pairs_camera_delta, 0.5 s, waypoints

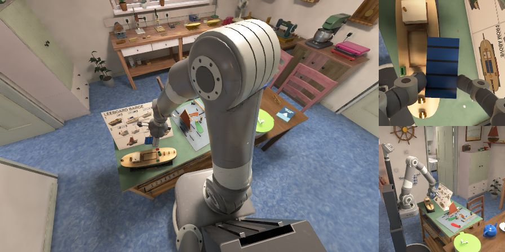R -204 77 755, -33 56 76, -6 -82 57, 38, tips 0 -32 176, 30 96 176, 0 29 178, -30 103 174. Camera 870, 0 -58 -82

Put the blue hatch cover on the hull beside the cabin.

position x=-29 y=+89 z=+34 rotation rx=-0.3 ry=-4.0 rz=-5.5 grip=-14 thumb thumb_x=+0 thumb_y=+13 thumb_z=-4 index index_x=+0 index_y=+0 index_z=+0 middle middle_x=+0 middle_y=-19 middle_z=-6 ring ring_x=+0 ring_y=+5 ring_z=-3
